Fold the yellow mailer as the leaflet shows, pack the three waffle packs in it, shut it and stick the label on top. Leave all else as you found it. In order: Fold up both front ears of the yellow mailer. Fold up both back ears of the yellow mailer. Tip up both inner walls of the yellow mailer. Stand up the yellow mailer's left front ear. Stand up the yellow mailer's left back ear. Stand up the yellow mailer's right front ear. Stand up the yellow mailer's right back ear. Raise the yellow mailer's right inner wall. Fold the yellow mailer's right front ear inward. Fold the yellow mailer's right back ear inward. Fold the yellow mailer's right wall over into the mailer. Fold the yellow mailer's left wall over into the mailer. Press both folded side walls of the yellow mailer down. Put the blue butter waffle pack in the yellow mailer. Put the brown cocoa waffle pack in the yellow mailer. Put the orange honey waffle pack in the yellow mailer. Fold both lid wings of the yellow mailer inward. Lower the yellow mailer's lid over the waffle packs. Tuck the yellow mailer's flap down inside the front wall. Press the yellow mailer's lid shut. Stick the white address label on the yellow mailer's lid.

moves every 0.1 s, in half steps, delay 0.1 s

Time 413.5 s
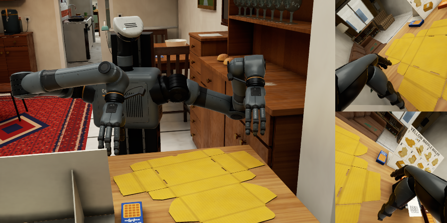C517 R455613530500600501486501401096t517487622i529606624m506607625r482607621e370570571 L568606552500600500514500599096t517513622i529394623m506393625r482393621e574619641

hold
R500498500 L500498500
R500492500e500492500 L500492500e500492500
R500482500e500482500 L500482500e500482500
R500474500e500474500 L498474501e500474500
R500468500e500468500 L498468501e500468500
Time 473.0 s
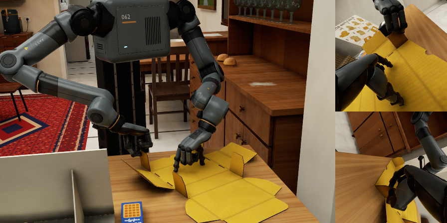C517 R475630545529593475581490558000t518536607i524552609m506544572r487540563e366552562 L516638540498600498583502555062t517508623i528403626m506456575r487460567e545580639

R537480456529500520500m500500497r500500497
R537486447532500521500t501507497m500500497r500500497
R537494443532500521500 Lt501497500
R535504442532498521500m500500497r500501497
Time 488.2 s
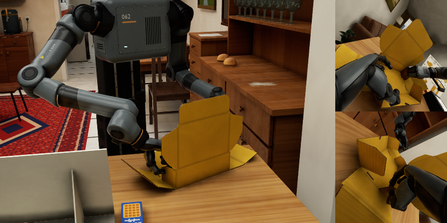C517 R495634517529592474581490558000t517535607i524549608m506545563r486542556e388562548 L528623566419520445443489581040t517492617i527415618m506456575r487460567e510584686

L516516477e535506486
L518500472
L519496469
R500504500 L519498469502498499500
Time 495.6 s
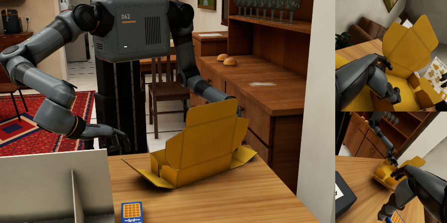C517 R453609497523596515580473553096t517487622i529606623m506607624r487540567e378545543 L538626551419521446444493582032t520487616i527422617m506456572r487460565e523588672

Lm500500497r500500497
Li500501499m500500497r500500497
hold
Lt497497499m500500497r500500497
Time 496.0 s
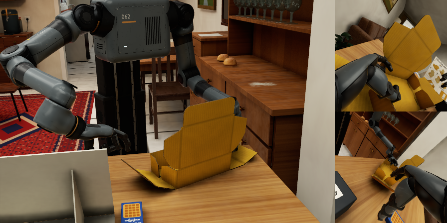C517 R453609497523596515580473553096t517487622i529606623m506607624r487540567e378545543 L538626551419521446443494582027t521484615i526425615m506456569r487460561e522588671

hold
hold
Lt497498499i500501499m500500497r500499498
hold
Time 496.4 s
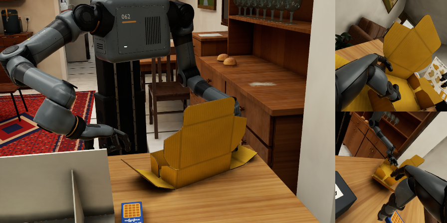C517 R453609496523596515580473553096t517487622i529606623m506607624r487540567e378545543 L538626551419521446443494582025t521483614i526426615m506456566r487459559e522588671

hold
Lt497499499i500500499m500499498r500499498
L497512504t497497499i500502499
L495512503t497496498i500503498r500499499
hold
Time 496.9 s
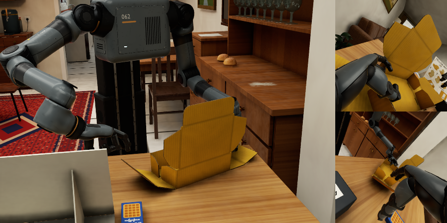C517 R453609496523596515580473553096t517487622i529606623m506607624r487540567e378545543 L538626551419521446443494582023t521481613i526428613m506455564r486457556e522588671

L495512504
Lt497495494i500504494
Lt497497495i500502495
Lt496500496i500499497
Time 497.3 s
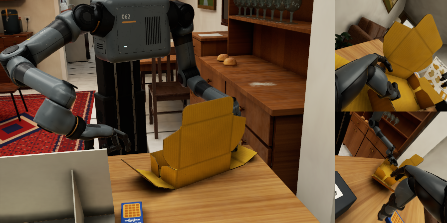C517 R453609496523596515580473553096t517487622i529606623m506607624r487540567e378545543 L538626551419522446444494582018t521477609i526431609m506455563r486457556e522588671

Lt496503499i500497500m500500501r500501501
Lt496504500i500497501m500501503r500501502
Li500497501m500501504r500502504
Lm500501504r500502504
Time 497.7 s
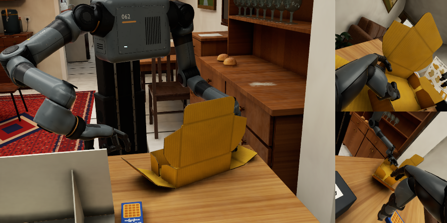C517 R453609497523596515580473553096t517487622i529606623m506607624r487540567e378545543 L538626551419522446444493582022t521480607i526427608m506456566r487458558e522588671

Lt496502500i500498500m500500504r500501504
Lm500500504r500501504
Lm500500504
Lr500501502
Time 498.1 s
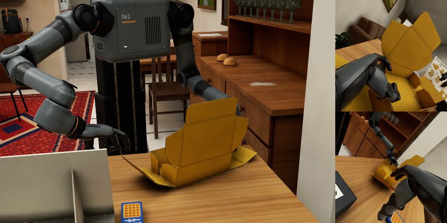C517 R453609497523596515580473553096t517487622i529606623m506607624r487540567e378545543 L538626551419522446444493582024t521482607i527425609m506457570r487459563e522588672

Lm500500502r500500502
hold
Lm500499502
R500508500t500504501i499491501m500495500
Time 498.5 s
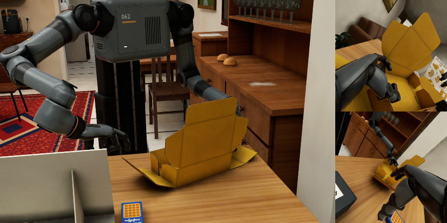C517 R453609497523596515580473553096t517487622i529606623m506607624r487540567e378545543 L538626551419522446444493582024t521482607i527425609m506457571r487459565e522588672

R502534504498500505500t500509502i499486502m500490501
R503562507495500509500t500512501i498484501m500487500 Lm500500501r500500501
R505582511493500510500t500514500i499487500m500488500
R512584516t500512500i499490500m500488500
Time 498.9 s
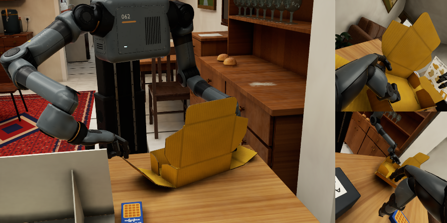C517 R453620498518598513581478554074t517500623i527588625m506594624r487540567e380549544 L538626551419522446444493582025t520482607i527425609m506456573r487459565e522588672

R532562525506500489500t500512500m500488500
R547532531517500475500t500507500m500495500
R547502529522500472500t500501500e528528503
R540482523525500473500t500506500i500496500m500498500r500500499e523520498
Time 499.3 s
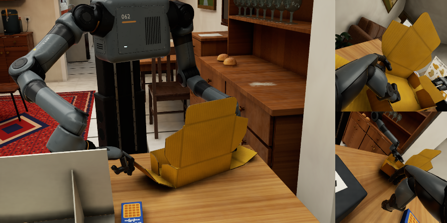C517 R461628505531592522577462551057t517510623i527582625m506585625r487540567e386557545 L537626551419522446444494582025t520482607i527425609m506457573r487459566e522587672

R537478522528500474500t500512499i499493499m500494499r500500497e524520500
R539480526528502476500t501515499i499493499m500492499
R544482528527502477500t500497500i500503500m500500501r500500501
R548484533527502477500m500503501
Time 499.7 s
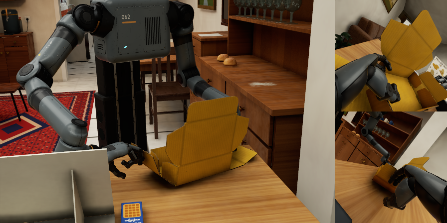C517 R468623510546581537569441542039t517522623i526576624m506578624r487540564e392562546 L538626551419522446444494582025t520482607i527425609m506457573r487459566e522588672

R557484537525502477500m500505501
R566488542519502480500m500504500
R569498545514502482500
R566508542507502488500t500499500i500501500e526522514
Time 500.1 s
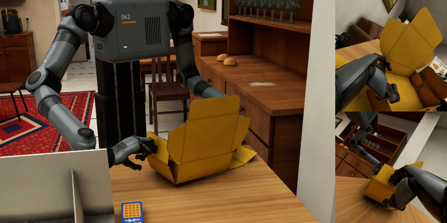C517 R483620520560564549558424529053t517512623i527582625m506582625r487541566e398569549 L538626552419522446443494582025t519482607i527425609m506457573r487459566e522588672

R555518534496500502500e514510507
R543522526487498515500e502500499
R530520517480498523500m500502500e489490494
R519516509475498527500i500499500m500500501e480482490 Lt498500500
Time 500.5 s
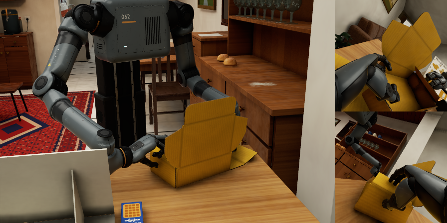C517 R492624526554571544563431535055t517511623i527582625m506584624r487541566e399569550 L537626551419522446444494582025t519482607i527425609m506456573r487459566e522588672

R514512507473498528500t500501500e478478486
R513510505473498528500
R512508503472500526500m500498500
R511508504472500526500t500502500i500499500m500499499
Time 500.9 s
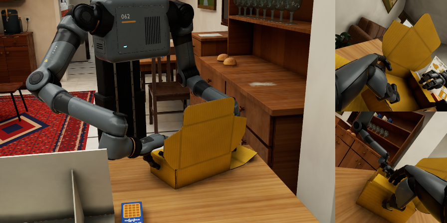C517 R494626527537588529574453548055t517511623i527581625m506584625r487541566e394564546 L537626551419522446444494582025t519483607i527425609m506456573r487459566e522588672

R511508504475498527500t500508500i500496500m500496499r500500499
R511510504476498529500r500500498
R510510502479500530500m500497500
R507510501480500529500t500507500i500498500m500497500r500500498
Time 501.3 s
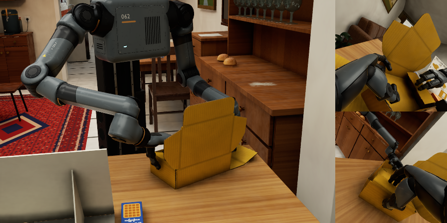C517 R495628527520597514580476554049t517513624i526578625m506580624r487541565e394559542 L537626551419522446444494582025t519483607i527425609m506456573r487459566e522588672

R501512497484500523500
R497512495488500517500t500507499i500497500m500498500
R495510494491500513500i500496500m500497500
R495508494493500510500t500505500i500496500m500496500
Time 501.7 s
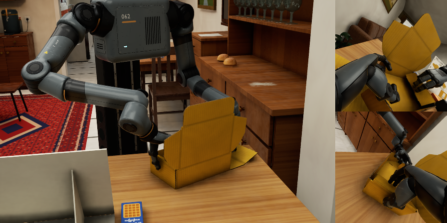C517 R494630527505600503583494556042t517519623i526577625m506578624r487541564e396557539 L537626551419522446444494582025t519483607i527425609m506456573r487459566e522588672

R496508495496500506500i500495500
R497508495498500505500t499504500m500497500
R497508495t499504499i500495499m500496499
R497508495t500505499
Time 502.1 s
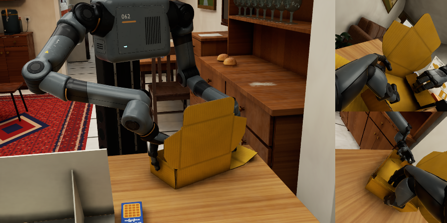C517 R493631526500600501583500556035t517523623i526574625m506575624r487541564e396557539 L537626552419522446444494582025t519483607i527425609m506456573r487459566e522588672

R497506495
Ri500496500
Rm500498500
Ri500495500m500497500
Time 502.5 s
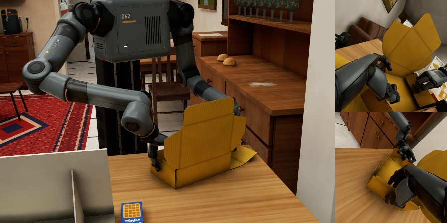C517 R492632525500600501583500556031t517526623i526573625m506573624r487541564e396557539 L537626552419522446444494582025t519483607i527425609m506456573r487459566e522588672

Rt500502500
Ri500495499m500497500
Rt500503500i500495499
hold
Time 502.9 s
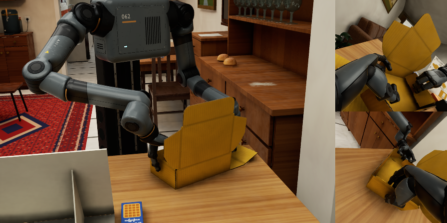C517 R492632525500600501583500556028t517527623i526571625m506571624r487541564e396557539 L537626552419522446444494582025t519483607i527425609m506456573r487459566e522588672

Rm500497500
Ri500495500
R499502498507500490500t500503499i500495499m500497499
R496504495515500480500t500504499i500495499m500497499
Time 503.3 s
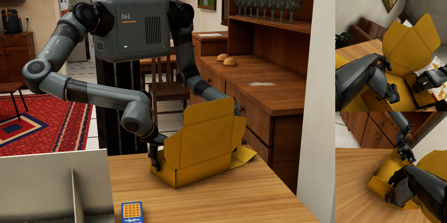C517 R492632525501600501583499556026t517527623i526570625m506570625r487541564e395557540 L537626552419522446444494582025t519483607i527426609m506456573r487459566e522588672

R493506494517500475500t501506499i500495499m500497499e486508513
R495506494519500474500i500495499r500500499
R495508494519500474500t501506499i500495499m500497499
R496510495519500474500t501506499i500494499m500496499
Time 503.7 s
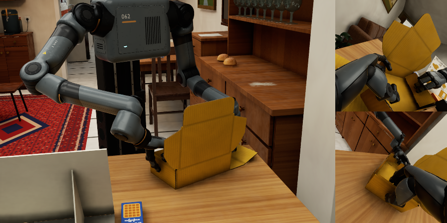C517 R492631525522596514580474554023t517529623i525568624m506568624r487541562e393560543 L537626552419522446444494582025t519482607i527426609m506456573r487459566e522588671

R499518498513500485500t500507499i500494499
R504528503504500498500t500508498i500493498m500496499
R506530504495500513500t501509498m500496499
R507530506489502523500i500494499r500499500
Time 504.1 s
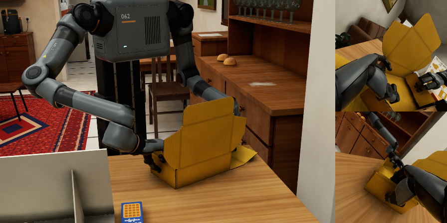C517 R492632525526595516579470554020t517529622i525566624m506566623r487542560e394561544 L537626552419522446444494582025t518482607i527425609m506456573r487459566e522587671

R507530506487502528500
R507530506488500530500t500510497m500497499r500500502
R507528506488500530500t501511497i500495499
R508526507487500528500t501513497i500494499m500496499r500500503
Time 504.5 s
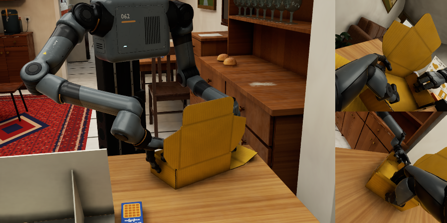C517 R492633525507600502583493556015t518531622i525563624m506563622r487542557e395557540 L537626552419522446444494582025t518482607i527425609m506456573r487459566e522588671

R507524506494500520500t501513497e520496486
R504522505501500511500t501514496i500495498m500497499
Rt501516496
Rt501517495i500496499m500498500r500500503
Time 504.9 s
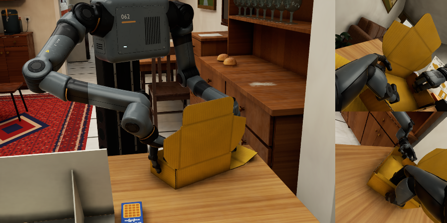C517 R492634525499600497583502556013t517531622i525560623m506561622r487542557e397556538 L537627552419522446444494582025t518482607i527425609m506456573r487459566e522588671

R504520503504500500500t501518495i500495499
R501516502512500492500t502518494m500497499r500500502
R496512500520500482500t502519493i500494498
R495510498523500474500t502521493m500496498
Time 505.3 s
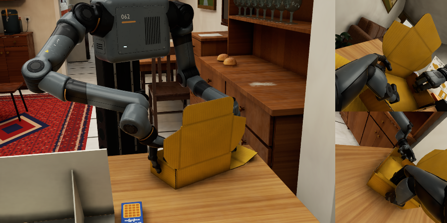C517 R492633525509600504582491556013t517531623i525560623m506560622r486543558e395556539 L537627552419522446444494582025t518482607i527426609m506456573r487459566e522588672

R491506495524500471500t502522492
R490504493525502473500t502523491i499493497r500499500
R490504493525502473500t503526491i499490497m500493498
R494512496517502483500t503527490i499489496m500492497
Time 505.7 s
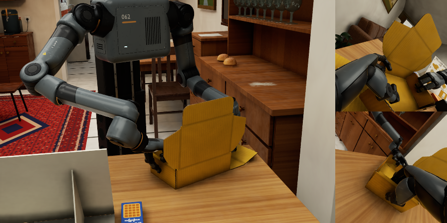C517 R491632524526595516578469554011t517532622i525560623m506560622r486544559e393560543 L537627552419522446443494582025t518482607i526426609m506457573r487459566e522588672

R500522500507502497500t504527489i499488496m500491496 L500510500
R504524503497502512500t504528489i499487496m500490496
R506526504491502524500t504529488r500499499
R509526505489502529500m500491496 L503510501
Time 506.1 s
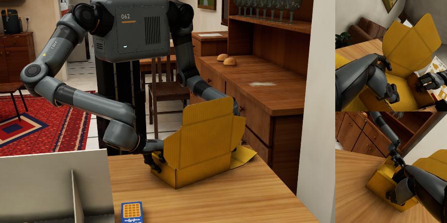C517 R491633524519598510580478556004t517535622i524555623m506556622r486544558e393559542 L537627552419522446444494582025t518482607i527426609m506456573r487459566e522588671

R507526506488502530500t504529487i499490495m500492496r500499499
R507526506488502530500t504529486i499490495e519486480
R507526506489502527500r500499500e522490481
R507524506493500519500
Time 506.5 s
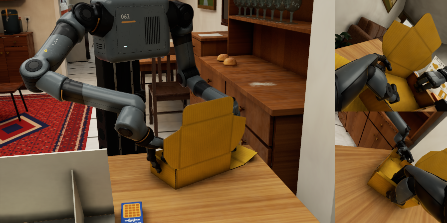C517 R491633524501600498583500556003t517536622i524555622m506555621r486543555e395555538 L537626552419522446444494582025t518482607i527425609m506456573r487459566e522588671

Ri499490496
hold
hold
R500514500513500490500t504526489i499492497m500495498
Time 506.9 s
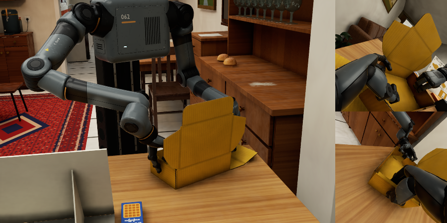C517 R491633524500600499583501556003t517535622i524555622m506555621r486543556e396554537 L537626552419522446444494582025t518482607i527425609m506456573r487459566e522588672

R496508497520500477500t503520493i500495499m500498500
R494504496522502472500t502515495i500497499m500500501
R493500494522502472500t502513496i500499499m500501500
R494500496524500471500t501510497i500499500 L503510501
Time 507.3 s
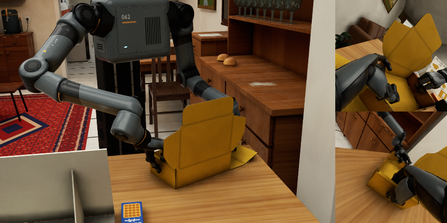C517 R491632524518598511581479555005t517535622i524557623m506557622r486543557e393557540 L537627552419522446443494582025t518482607i526426609m506457573r487459566e522588672

R496500495522500472500t501508498
R496500497516502482500t501506499i500498500m500499500
Rt501507499i500496499m500498500 L501510502
Rt501506499
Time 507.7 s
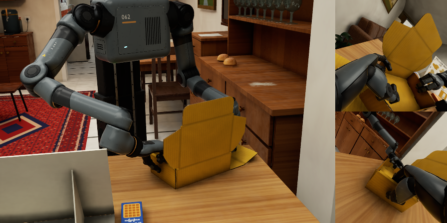C517 R490632524531593521577463552007t517535623i525559624m506559623r486543557e393561543 L537627552419522446443494582025t518482607i526426609m506457573r487459566e522588672

Rm500496499
R502504499
R502510499
R502516499
R503524501
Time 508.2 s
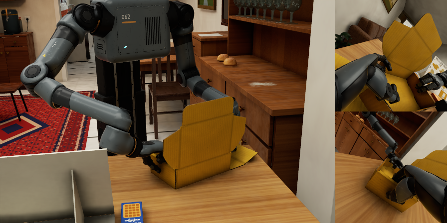C517 R490632524531593521577462552007t517535623i525558624m506558623r486543557e393561544 L537626552419522446444494582025t518482607i526426609m506456573r487459566e522588672

R503530501 L503512501
R503536501t501507498i500497499m500499500
R503542501
R503542501
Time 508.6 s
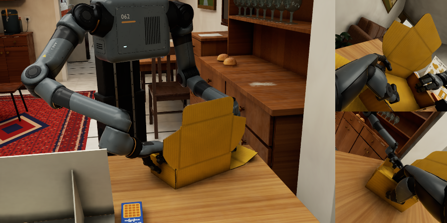C517 R490633524533592519576462553007t517535623i525558624m506559624r486543557e394562544 L537626552419522446444494583025t518482607i527425609m506456573r487459566e522588671

hold
hold
R504528503500500518500t501514496i499493498m500495498r500499500
R504518505492500530500t503525490i499487496m500489495e503476479 L504510498t499501500i500499500m500500501
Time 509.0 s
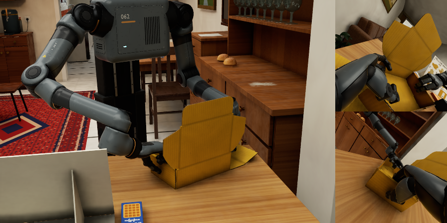C517 R490633524531594516577465554006t517536623i525559624m506559624r486543557e393561544 L537627552419522446444494583025t518482607i527425609m506456573r487459566e522588671

R507514506489502534500t504531485i499483493m500486493e505470473 Lt499502500i500498500r500500501
R507510506488502532500 L502506499t499503500i500497500m500500502
R505510506488500530500t504531485i499483493m500486493r500501501 L504480505498500501500i500496500
R507512506487500528500 L508456507497504495500t499502501
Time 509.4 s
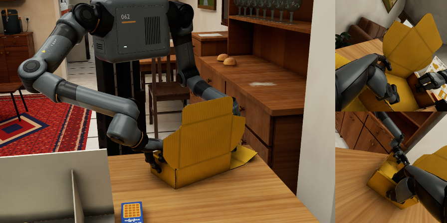C517 R491633524510599505582489555003t517537623i524557624m506557623r486542556e393555538 L538625552419522446444494582028t518485608i527423609m506457575r487459566e522588673

R506512504485500529500t505532484 L511456508493510486500
R504512505486500526500 L508474507491516476500
R501512502491500518500i499486494m500489495 L511486504489520472500
R500512500 L510490502490520469500
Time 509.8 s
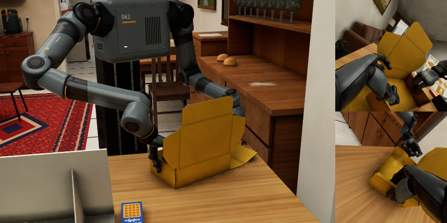C517 R491633524493600496583508555003t517536623i524556624m506556622r486543557e397553536 L539618554418532453453508588030t517486608i527422609m506456575r487459566e526586675

L511490504490520469500
L510488507490520469500
L511488506488520470500
L511490506488520470500
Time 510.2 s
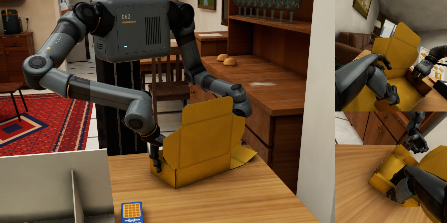C517 R491633524493600495583508555003t517536623i524555623m506555622r486543557e397553536 L541616556420546461468522592030t517486608i527422609m506456575r487459566e532585674

R498512501 L511490506491520471500
L510488507491518471500
L510490507490518469500
L509490505490520469500
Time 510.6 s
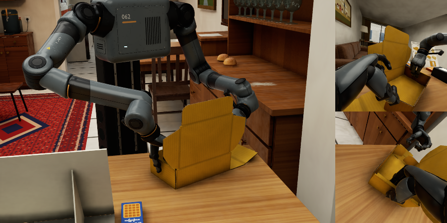C517 R491633524493600495583508555003t517536623i524555623m506555622r486543557e397553536 L544614558429563468490536593030t517486608i527422609m506456575r487459566e537583674

Rm500491496r500500499 L509490505490520469500
L509490505490520469500
L508490507490520469500
L508490507489520472500
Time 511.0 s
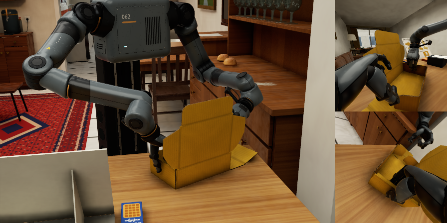C517 R491633524493600495583508555003t517536623i524555623m506556622r486543556e397553536 L545612559439574472510542590030t517486608i527422609m506456575r487459566e542581674

L508490507491520471500
L509490505490520469500
L507490506490520469500
L507492506490518474500
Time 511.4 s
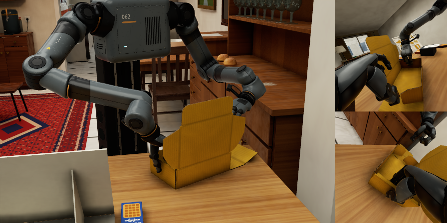C517 R491633524493600495583508555003t517536623i524555623m506555622r486543556e397553536 L548610562456586474536543583030t517486608i527422609m506456575r487459566e547579674

L506494504494510483500
hold
Rt505534483m500491497
hold
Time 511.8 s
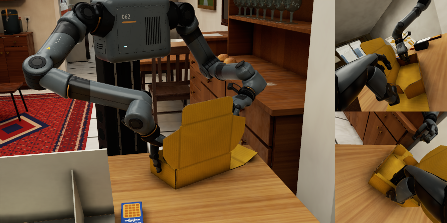C517 R491633524493600495583509555003t517536623i524555623m506556622r486543556e397553536 L549609562461588474543543580030t517486608i527422609m506456575r487459566e548578675

hold
hold
L501502497
hold
L501502497
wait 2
L488508499498512492500
L476516500500524485500
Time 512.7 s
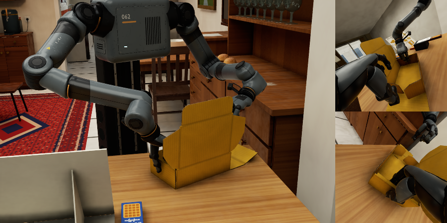C517 R491633524493600495583509555003t517536623i524555623m506556622r486543556e397553536 L548610562462589475546542578030t517486608i527422609m506456575r487459566e548578674

Rt506535482i499487495m500492497 L471520500500530482500
L469522499500530480500
L469520499500528480500
L470522501500528480500
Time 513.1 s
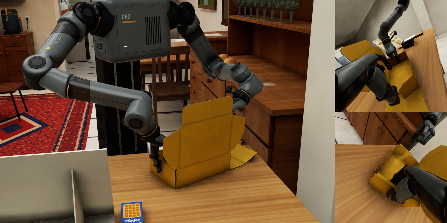C517 R491633524493600495583508555003t517536623i524556624m506556622r486543556e397553536 L540615563472594482570533564030t517486608i527422609m506456575r487459566e552577670

L472532502499526483500
L475544498500522485500
L480556490500514491500
L482558480
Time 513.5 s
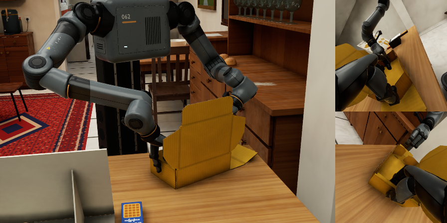C517 R491633524493600495583509555003t517536623i524556624m506556622r486543556e397553536 L535626562478597485581526553030t517486608i527422609m506456575r487459566e552578666

L478538466
L469514457
L456502459
L448500469
